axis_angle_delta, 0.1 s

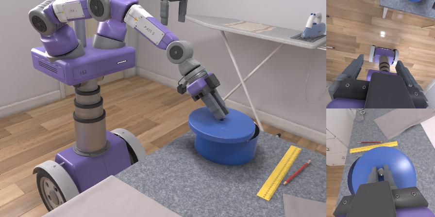R 775 -66 144, 71 8 -70, 11 -99 -1, 20. L 410 127 338, 0 0 -100, 0 -100 0, 94. Camera 1152 -788 551, -57 68 -45, 75 66 5

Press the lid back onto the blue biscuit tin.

right position: 0.1 3.1 -0.6; rotation: -0.42 -0.90 0.06 0.1; gripper: 0.0
left position: 0.0 0.0 0.0
